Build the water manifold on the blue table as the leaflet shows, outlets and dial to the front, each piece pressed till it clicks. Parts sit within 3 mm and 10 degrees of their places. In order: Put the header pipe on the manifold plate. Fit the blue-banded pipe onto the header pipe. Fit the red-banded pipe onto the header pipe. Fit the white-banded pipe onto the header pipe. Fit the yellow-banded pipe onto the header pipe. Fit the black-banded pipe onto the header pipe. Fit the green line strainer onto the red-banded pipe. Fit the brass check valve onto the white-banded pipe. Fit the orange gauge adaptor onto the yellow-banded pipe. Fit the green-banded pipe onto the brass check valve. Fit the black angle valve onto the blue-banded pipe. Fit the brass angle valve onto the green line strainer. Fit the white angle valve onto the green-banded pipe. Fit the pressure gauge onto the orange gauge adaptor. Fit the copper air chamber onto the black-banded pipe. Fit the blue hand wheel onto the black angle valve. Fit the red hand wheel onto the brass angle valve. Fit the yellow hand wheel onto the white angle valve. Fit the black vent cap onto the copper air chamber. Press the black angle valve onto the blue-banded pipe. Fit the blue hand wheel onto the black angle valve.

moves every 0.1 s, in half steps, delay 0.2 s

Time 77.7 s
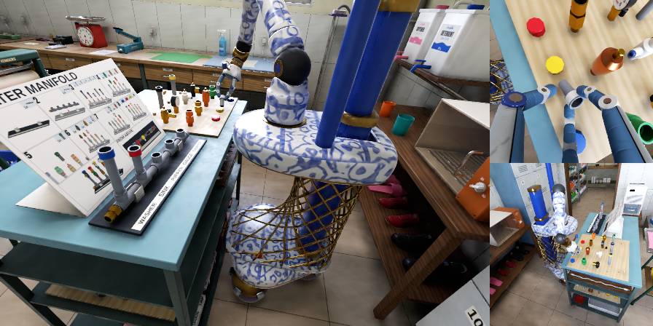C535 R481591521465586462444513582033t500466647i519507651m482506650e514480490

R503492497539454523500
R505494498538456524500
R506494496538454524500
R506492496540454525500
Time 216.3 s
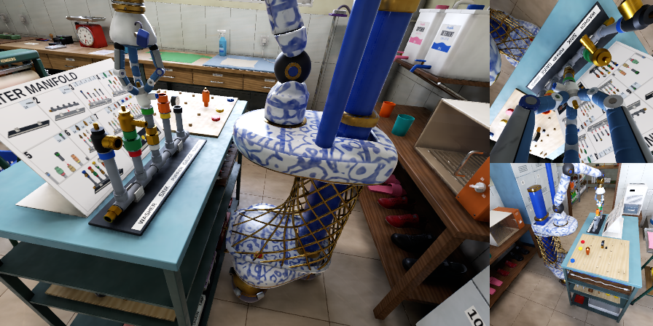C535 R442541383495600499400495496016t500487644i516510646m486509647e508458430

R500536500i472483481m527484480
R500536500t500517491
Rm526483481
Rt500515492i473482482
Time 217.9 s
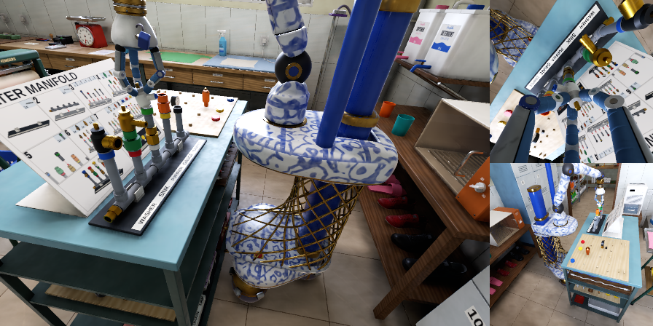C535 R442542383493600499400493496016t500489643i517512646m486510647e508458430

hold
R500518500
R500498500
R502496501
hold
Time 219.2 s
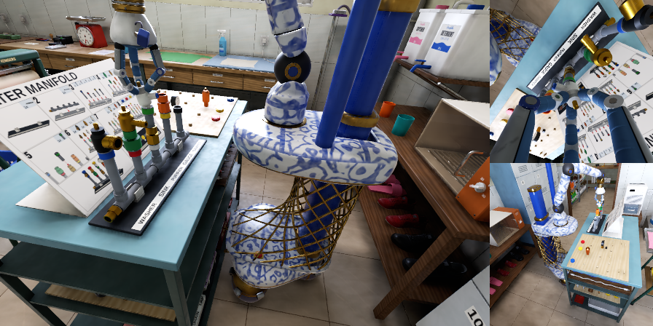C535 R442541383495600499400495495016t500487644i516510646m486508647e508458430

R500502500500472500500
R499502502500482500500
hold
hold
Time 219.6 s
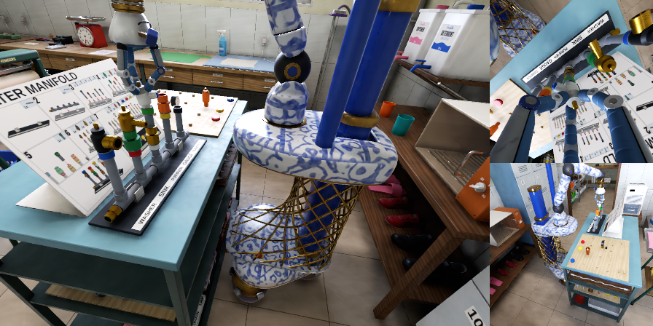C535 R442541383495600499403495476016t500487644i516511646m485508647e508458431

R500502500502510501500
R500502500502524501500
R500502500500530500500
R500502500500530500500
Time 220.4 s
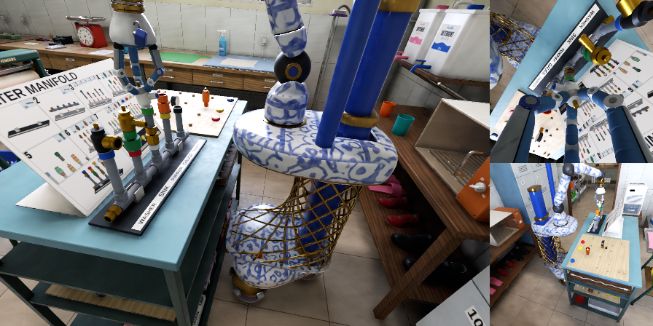C535 R442541383495600500400495503016t500487644i517509646m487509646e508458430

R500502500499518502500
R500502500500508500500
hold
hold
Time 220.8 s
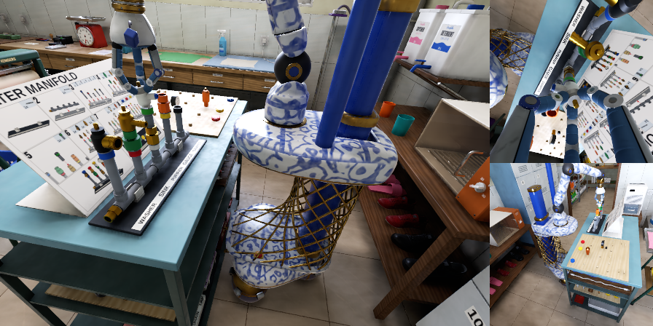C535 R442541383495600501402495518016t500487644i518509646m487509646e509458429

R500502500500514500500
R500502500500526500500
R500502500500530500500
R500502500500532500500
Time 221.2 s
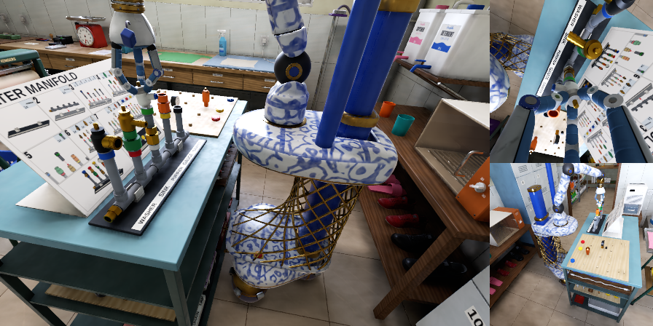C535 R442541383495600501403495525016t500487644i518509646m488509646e508458429

R498502499500532500500
R498502499500532500500
R500502500500532500500
R500504500500532500500
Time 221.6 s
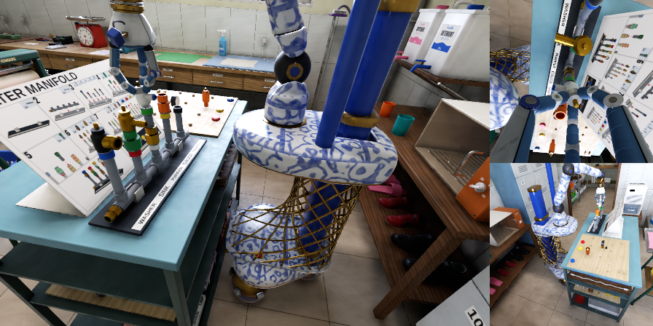C535 R442541383496600502411495545016t500487644i519508646m488510646e508458428

R500504500500520500500
hold
hold
R500504500500516500500
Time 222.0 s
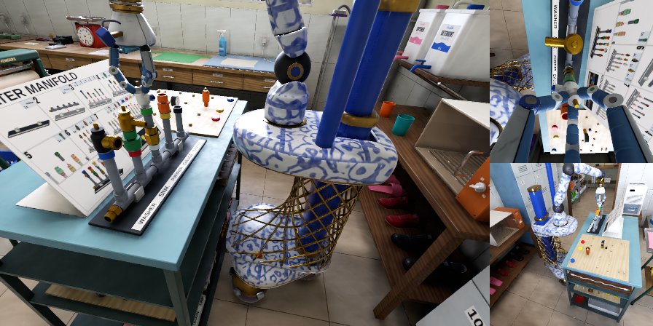C535 R442541383496600503420495559016t500487644i518508646m488510646e508458427

R500504500500526500500
R500504500500520500500
hold
hold
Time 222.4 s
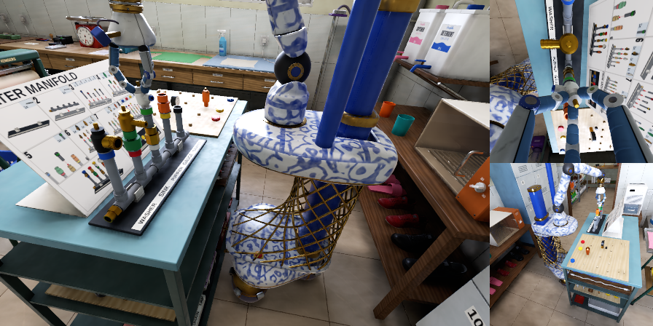C535 R442541383496600503427495568016t500487644i519508646m488510646e508458427

R500504500500490500500
R500504500500476500500e495502509
R500504500500470500500
R499504502500470500500
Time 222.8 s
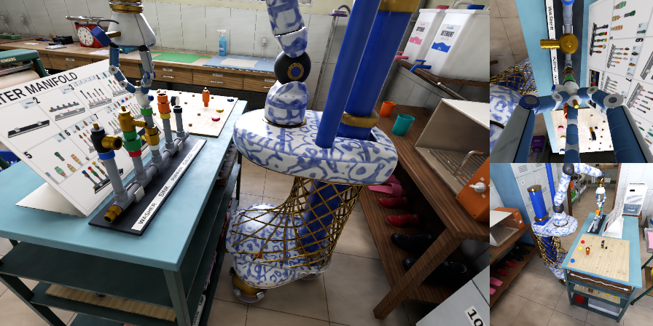C535 R442541383496600503424495565016t500487644i518509646m487509646e508458427

R500502500500470500500
R500502500500470500500
R499502502500470500500
R499502502500472500500
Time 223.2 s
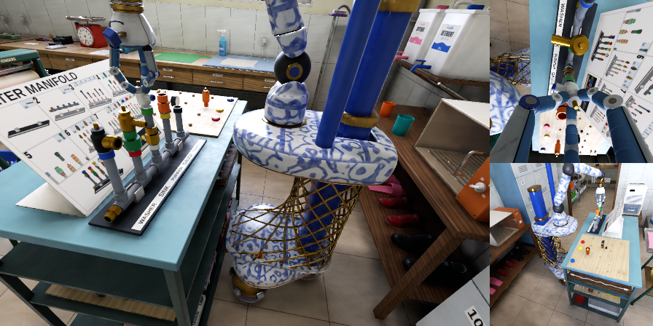C535 R442541383495600502412495546016t500487644i516510646m486508647e508458428

R500502500500482500500
R500504500500492500500
hold
hold
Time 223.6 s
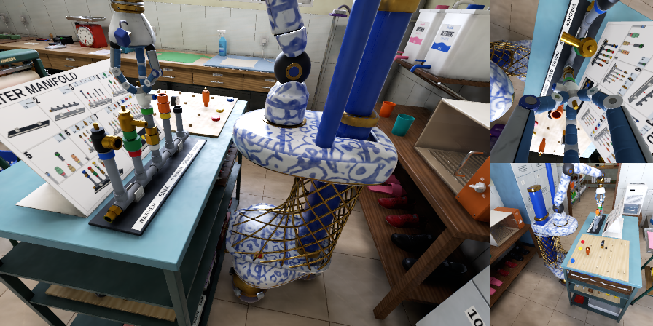C535 R442541383495600501405495532016t500487644i516510646m486508647e508458429

R500502500500486500500
R500502500500474500500
R499502502500470500500
R499504502500470500500
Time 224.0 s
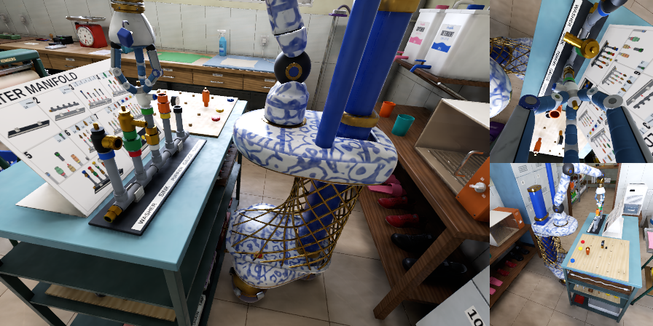C535 R442541383495600501403495525016t500487644i516510646m486508647e508458429

R500504500502468501500
R500504500503468499500
R499504502501470498500
R501504503500472500500
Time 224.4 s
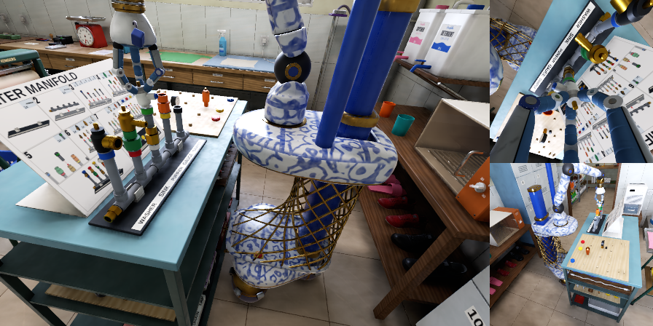C535 R442541383494600500400494503016t500487644i515511646m485507647e508458430

R502504501500480500500
hold
hold
R500504500501486498500
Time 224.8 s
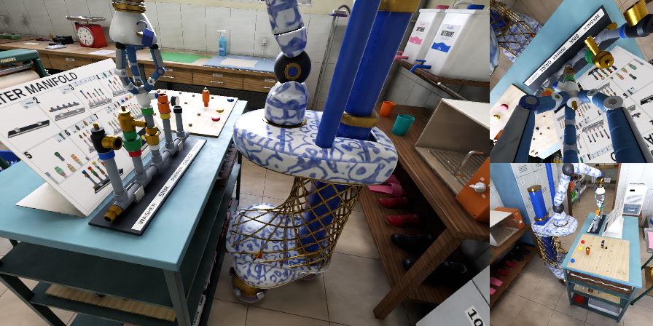C535 R442541383494600499401494487016t500487644i515512646m485506647e508458431

R500504500501474498500
R500504500500470500500
R502504501500470500500
R502504501501468498500
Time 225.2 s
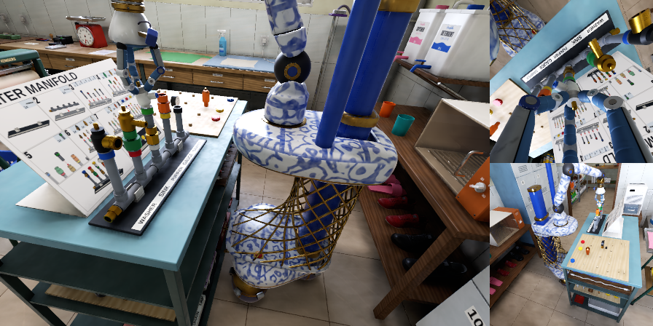C535 R442541383495600499403495475016t500487644i514512646m484506647e508458431

R501504503501468498500
R501504503500468500500
R502504501500470500500
R500504500501480498500
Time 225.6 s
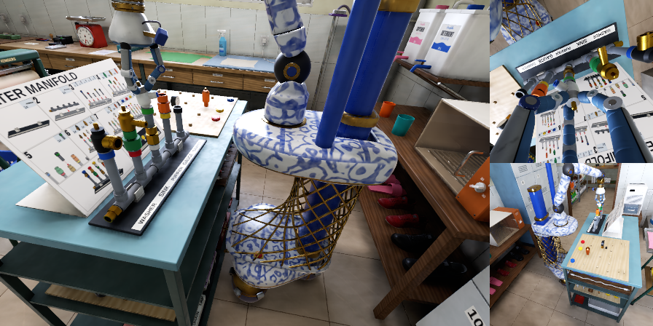C535 R442541383495600497411494454016t500487644i513512646m483504647e507458432

hold
hold
hold
R502504501500486500500
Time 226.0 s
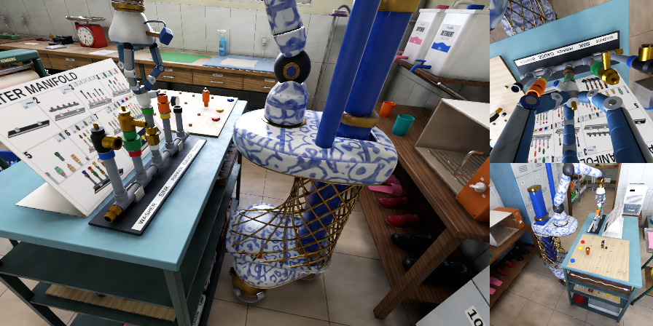C535 R442541383496600497417494444016t500487644i513512646m483505646e507458433

R502504501500472500500
R499504502501468498500e487506512
R499504502501470498500
R499504502501480498500
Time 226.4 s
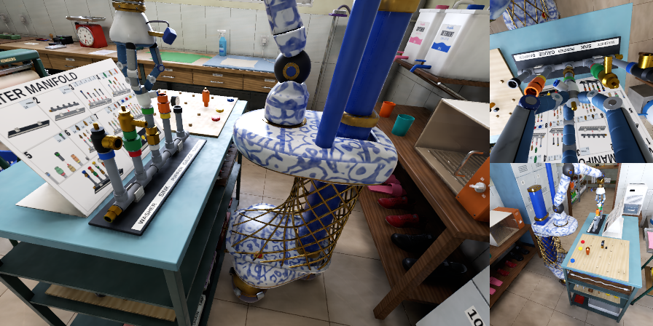C535 R442541383496600496425494434016t500487644i513512646m483504647e507458433

hold
hold
R502504501502514501500
R502504501502528501500
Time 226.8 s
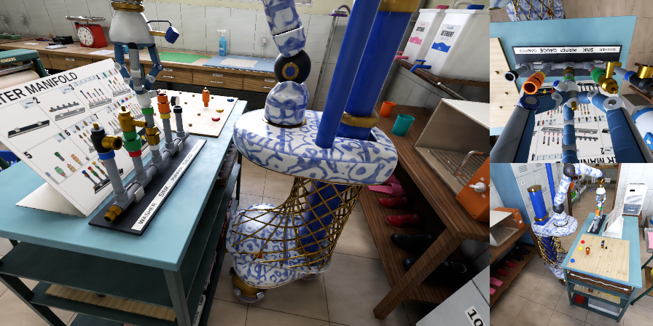C535 R442541383497600496433495426016t500487644i513512646m483505647e505459435

R499504502500534500500
R499504502501536498500
R500504500501536498500
R500504500500536500500
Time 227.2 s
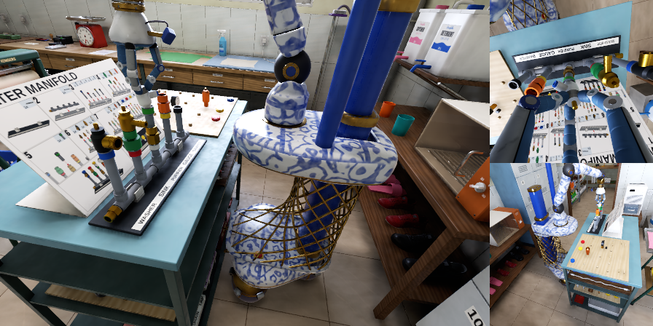C535 R442541383496600497420495441015t500487644i515511646m485506646e507458434

R500504500500538500500m536481468
R500504500500538500500
R500504500500538500500
R500504500500538500500
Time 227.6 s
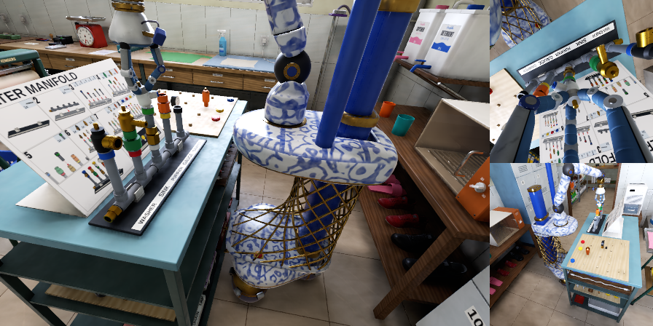C535 R442541383496600498407495464015t500487644i517510646m487507646e507458432

R500504500500538500500
R500504500500534500500
R500504500500522500500
R500504500500510500500
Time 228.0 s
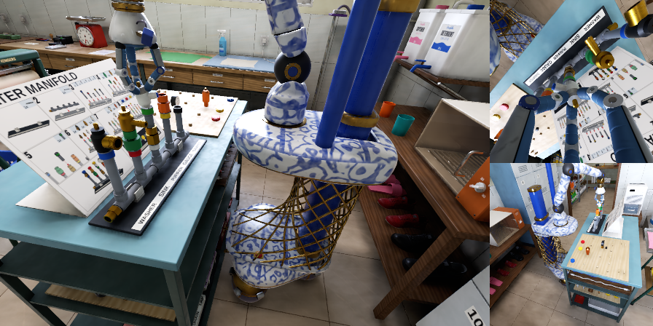C535 R442541383495600499401495490015t500487644i518508646m488508645e508458431

hold
Ri460481468m533479469
hold
R500500500
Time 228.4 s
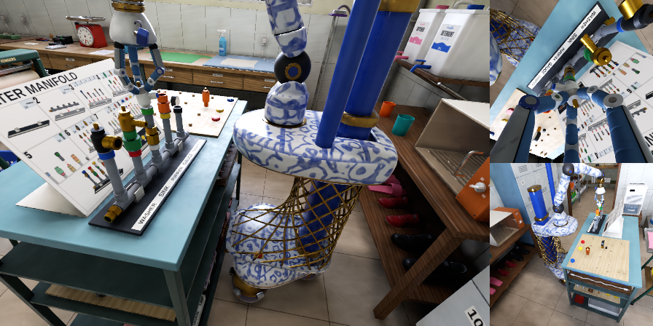C535 R442541383495600500400495496015t500487644i518508646m488508646e508458430

R500496500
R501494498
hold
R500496500
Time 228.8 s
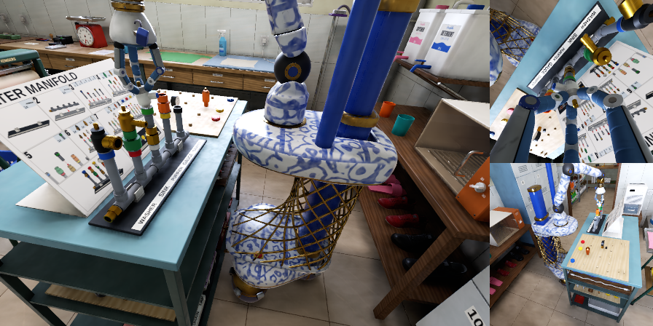C535 R442541383495600500400495497015t500487644i518508646m488507646e508458430

hold
Rt500521487i469484478m528483478
Rt500507496i488494494m510494494
Rt500499500i501500500m499500500
Rt500499500i501501500m499501500
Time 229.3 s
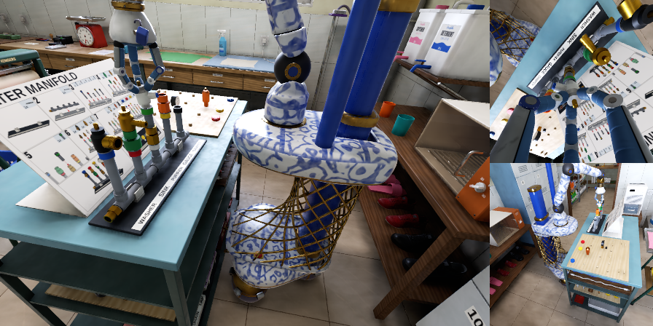C535 R442540383495600500400495497015t500487644i518508646m488507646e508458430

Rt500498500i501501500m499501500
Rt500498500i501501500m499501500
Rt500494501i504503500m494504500
Rt500492501i504504499m493505500
Rt500493501i502503499
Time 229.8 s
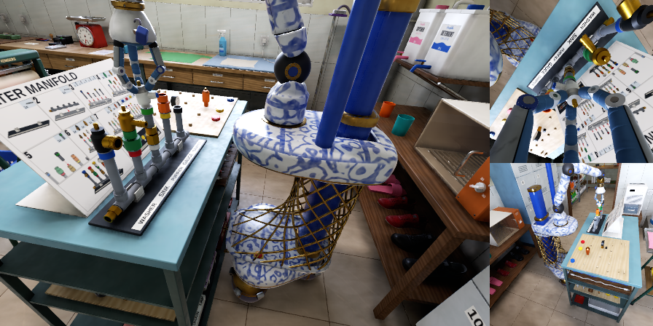C535 R442540383495600500400495497020t500484645i520510647m485508646e508458430

Rt500495501i500501500m496502500
hold
R500500500
hold
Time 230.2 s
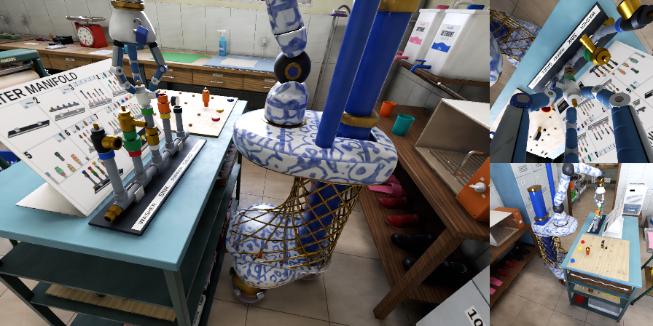C535 R442540383495600500400495497035t500475646i523513646m478513646e508458430

hold
Rt500504500i496498500m503498500
hold
Rt500504500i496498500m504498500
Rt500504500i496498500m504498500
Rt500504500i496498500
Rt500504500i499500500m504498500
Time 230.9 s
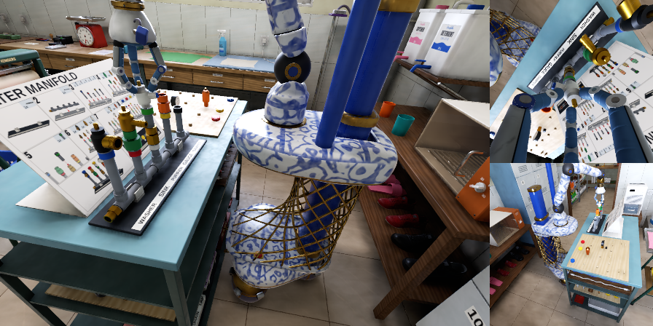C535 R442540383495600500400495497028t500478646i519511647m480511646e508458430

Rt500504500m504498500
Rt500504500
Rt500499500m504498500
Rt500507497i489493495m509495496
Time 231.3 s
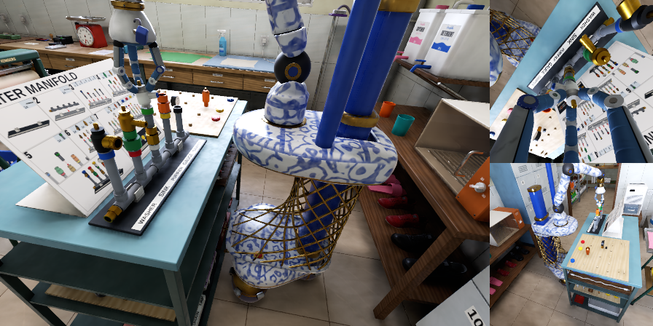C535 R442540383495600500400495497021t500483647i518511647m485509646e508458430

Rt500515492i479488488m518489489
Rt500518490i476486485m521488485
Rt500516491i477487486
Rm520489487
hold
Rm520490487
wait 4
Rt500508496i488493494m511495494
Rt500501500i499500500m501500500
Rt500499500i501500500m499500500
Rt500498500i501501500m499500500
Rt500498499i501501499m499501499
Rt500498499i502501499m498501499
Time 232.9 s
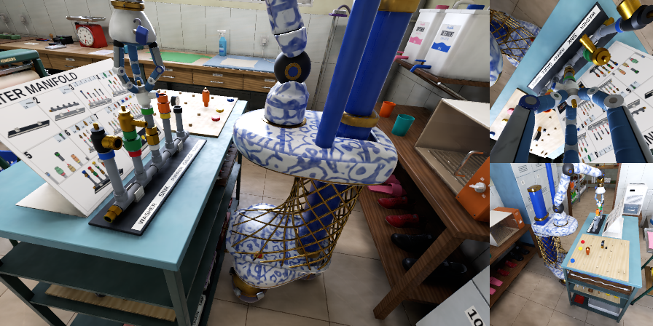C535 R442540383495600500400495497019t500484646i518510647m485508646e508458430

Rt500490501i507504500m492505500
Ri506503500
Ri503502500m494504501
hold
hold
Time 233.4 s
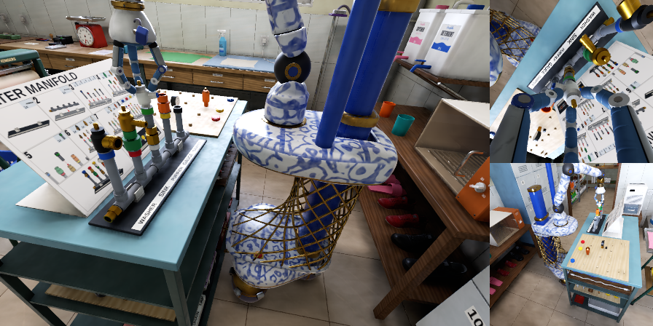C535 R442540383495600500400495497034t500476646i523513646m479511646e508458430

R501500498501500496500
R503500499500500494500
R503500499500500494500
R503498499499500496500
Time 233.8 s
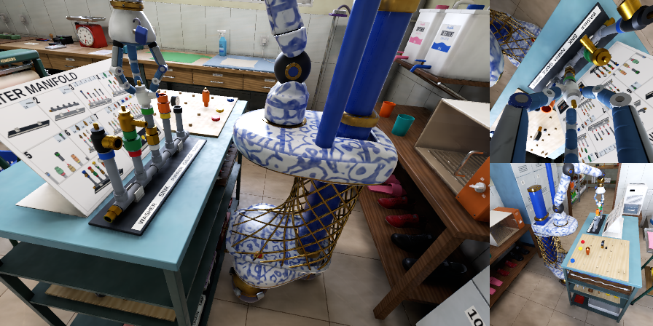C535 R442540383497600500400497497037t500473646i524514646m477513646e508458430

hold
hold
Rt500502500i498499500m502499500
Rt500505500i496498500m504498500
hold
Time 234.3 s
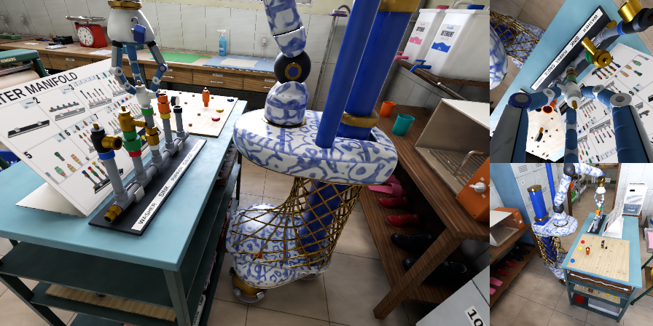C535 R442540383499600500400499497037t500473646i524514646m477513646e506459430

Rt500505500i496498500m504498500
Rt500505500i497498500m504498500
Rt500505500i497498500m504498500
Rt500505500i496498500m504498500
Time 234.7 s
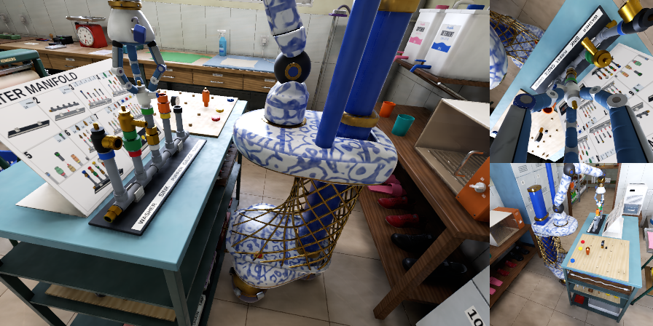C535 R442540383500600500400500497027t500479646i520512646m481511647e506459430

Rt500505500i496498500m504497500
Rt500505500i501500500m500500499
Rt500505500i501500500m500500499
Rt500506496i490494495m511494494
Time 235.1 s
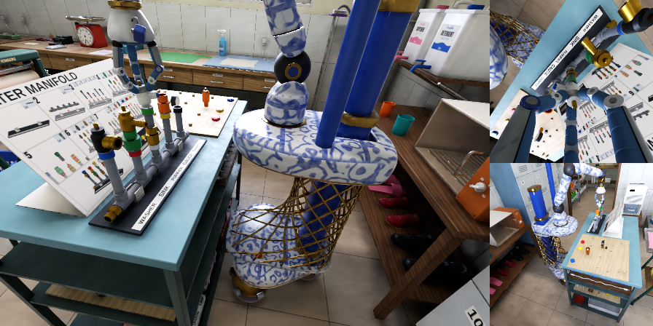C535 R442540383499600500400499497019t500485647i517510647m484509647e506459430

Rt500513492i479488488m521488488
Rt500518488i472484482m528484482
Ri473486482
Rt500515491i476489486m525487485
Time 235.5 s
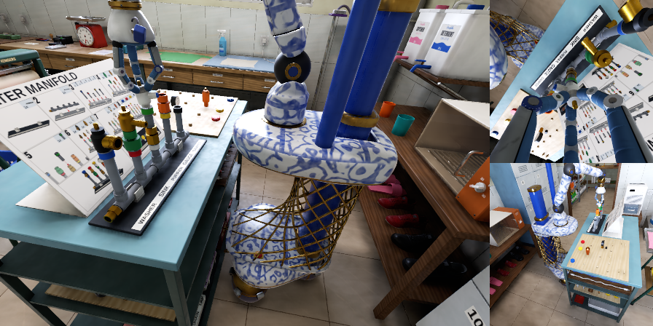C535 R442540383500600500400500497015t500488645i516508646m485508646e506459430

Rt500511494i480492490m521490489
hold
Ri480492489
Rm521490488
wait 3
Rt500506497i489496495m511495495
Rt500501500i499500500m501500500
Rt500499500i501500500m499500500
Rt500498500i501501500m499501500
Rt500498499i501501499m499501499
Rt500498500i502501500m498501500
Rt500489501i507504500m493505500
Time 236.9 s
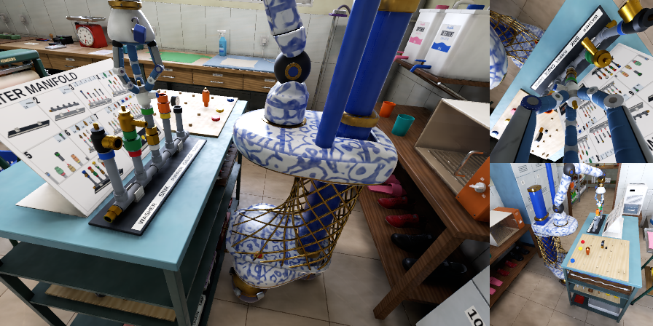C535 R442540383499600500400499497020t500486646i518509647m483509647e506459430

Rt500488501i507505500m492505500
Rt500490501i504503500m495503500
Rt500495500
hold
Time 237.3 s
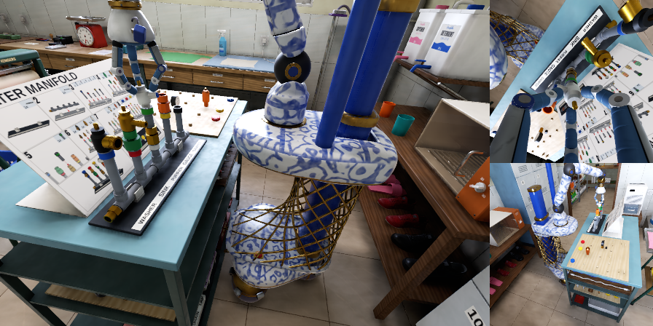C535 R443540383500600500400500497037t500475646i524513646m476513647e506459430

hold
R497500501501500498500
R496500501501500492500
R494500500500500489500
R494500500500500489500
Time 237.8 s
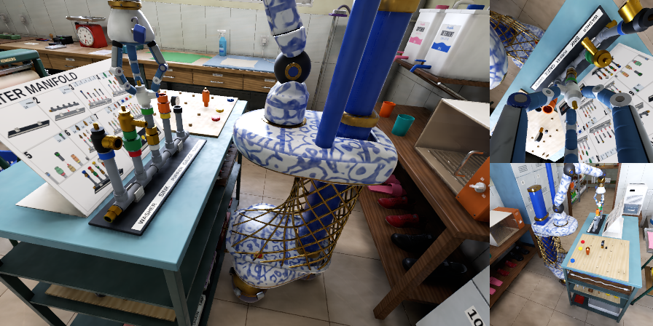C535 R442540383500600500400500497040t500472646i524514646m476514647e506459430

R496500499502500490500
R496500499501500492500
hold
hold
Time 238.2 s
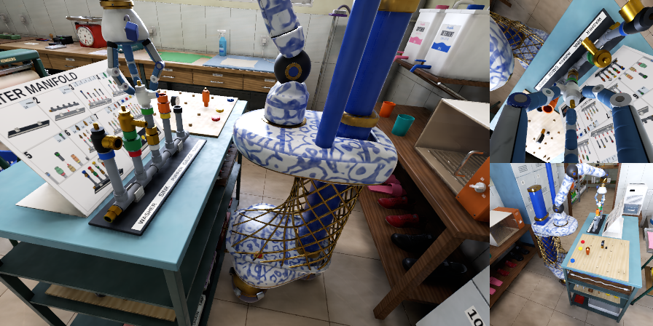C535 R442540383508600500400508497040t500472646i524514646m476514647e500462430

hold
hold
Rt500502500i498499500m503499500
Rt500505500i496498500m505498500
Rm505498500
